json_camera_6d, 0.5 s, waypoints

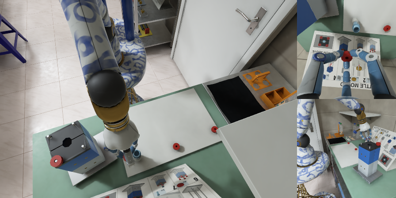R -64 169 474, 7 76 65, 99 1 -12, 21, tips 0 -17 145, 16 9 145, -17 10 146. Base. Camera 1535, 3 -50 -87
{"arm": {"position": [-0.064, 0.169, 0.474], "rotation": [0.098, -0.654, 0.750, 0.993, 0.012, -0.119], "gripper": 0.021, "thumb": [0.000, -0.017, 0.145], "index": [0.016, 0.009, 0.145], "middle": [-0.017, 0.010, 0.146]}, "base": [0.000, 0.000, 0.000]}

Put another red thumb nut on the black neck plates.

{"arm": {"position": [-0.141, 0.130, 0.418], "rotation": [-0.804, -0.412, 0.428, 0.592, -0.610, 0.526], "gripper": 0.018, "thumb": [0.000, 0.010, 0.128], "index": [-0.020, -0.008, 0.118], "middle": [0.018, -0.011, 0.117]}, "base": [0.000, 0.000, 0.000]}
